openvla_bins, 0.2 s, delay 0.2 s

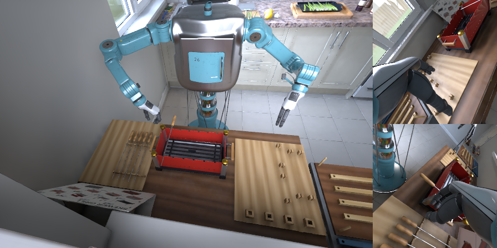R -185 -25 997, -16 61 78, 96 28 -2, 21, tips 15 28 125, 21 64 125, 4 64 125. L 473 -39 908, 8 64 76, 56 -66 50, 96, tips 15 13 123, 21 -104 125, 4 -106 125. Base. Camera 921, -8 -64 -76

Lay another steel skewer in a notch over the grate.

122 151 152 129 127 129 56 128 128 128 128 128 128 128 128 128 128 128 128 128 128 128 255 128 128 128 128 128 128 128 128 128 128 128 128
